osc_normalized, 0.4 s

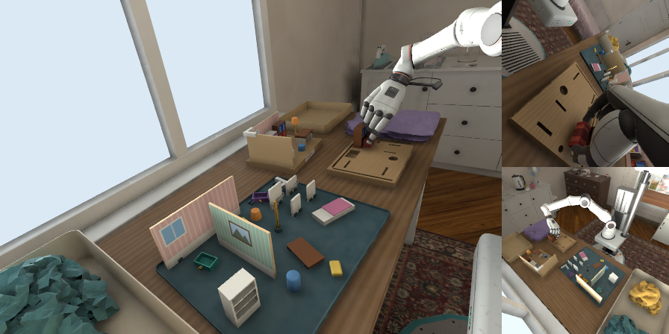R 514 -431 65, 36 -1 -93, 0 100 -1, 34, tips 22 29 176, 22 104 178, 9 64 89, -15 61 80, -31 59 72. Base. Camera 267 529 486, 60 -65 -47, -78 -61 -14

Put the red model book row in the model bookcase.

[0.040, 0.001, -0.003, 0.000, -0.016, 0.000, 0.72, 0.000, 0.000, 0.000, 0.000, 0.000, 0.000, 0.000, 0.000, 0.000, 0.000, 0.000, 0.000, 0.000, 0.000, 0.000, 0.000, 0.000, 0.000]
